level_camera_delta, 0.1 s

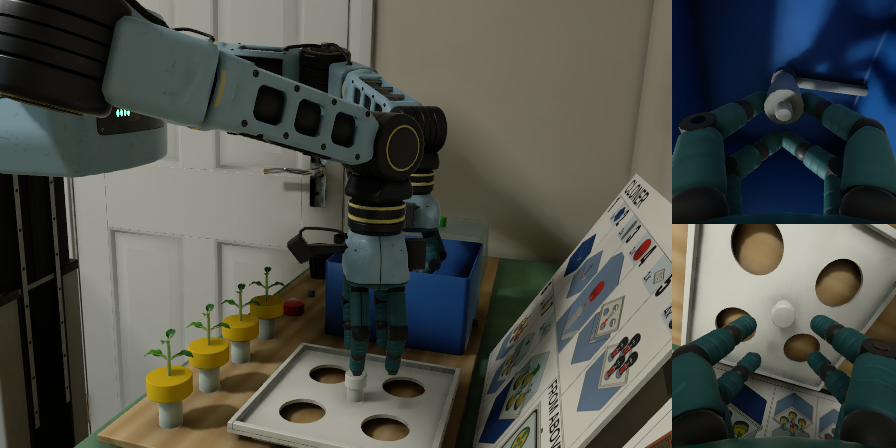R 45 279 613, 0 100 0, -8 0 100, 43, tips 19 -30 131, 19 29 131, -19 29 131, -19 -29 131. L 113 279 856, 0 100 0, 98 0 -19, 22, tips 19 19 130, 19 -19 131, -19 -7 126, -19 4 126. Base. Camera 1219, 1 22 97, 100 -3 0

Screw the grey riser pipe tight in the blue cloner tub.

R500500500500500500501t500500500i500500500m500500500r500500500 L489502506499579500484t500481493i500528487m500513493r500487493 B500500500
